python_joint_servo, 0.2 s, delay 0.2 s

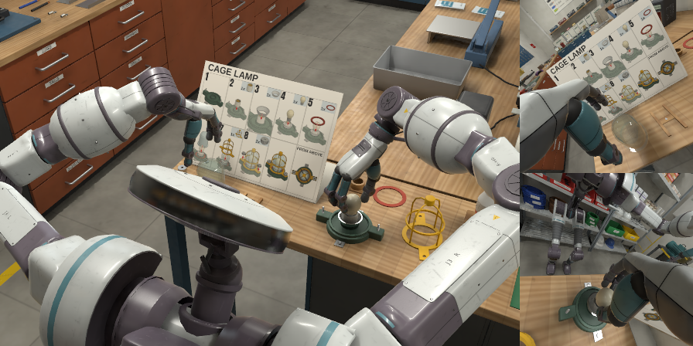R joints 147 30 -113 85 -32 84 82, 708 -57 95, 0 1 -100, -78 62 0, 44, tips 22 26 153, 34 90 155, 8 90 154. L joints 110 73 -53 121 71 -84 44, 677 357 145, 1 0 -100, -100 1 -1, 103, tips 21 4 154, 34 -119 155, 9 -119 154. Torso joints 298. Base. Camera -391 -361 1021, 71 36 -60, 45 -89 -1
right.servo_j([2.573, 0.526, -1.972, 1.479, -0.564, 1.464, 1.439])
right.gripper.move(0.044)
right.move_thumb(0.022, 0.026, 0.153)
right.move_index(0.034, 0.090, 0.155)
right.move_middle(0.008, 0.090, 0.154)
left.servo_j([1.923, 1.282, -0.931, 2.119, 1.245, -1.469, 0.759])
left.gripper.move(0.103)
left.move_thumb(0.021, 0.004, 0.154)
left.move_index(0.034, -0.119, 0.155)
left.move_middle(0.009, -0.119, 0.154)
torso.move(0.298)
base.move(0.000, 0.000, 0.000)

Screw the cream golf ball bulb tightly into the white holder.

right.servo_j([2.531, 0.356, -1.912, 1.386, -0.775, 1.906, 0.771])
right.gripper.move(0.049)
right.move_thumb(0.022, 0.024, 0.153)
right.move_index(0.034, 0.092, 0.155)
right.move_middle(0.009, 0.094, 0.154)
left.servo_j([1.924, 1.282, -0.930, 2.119, 1.247, -1.470, 0.760])
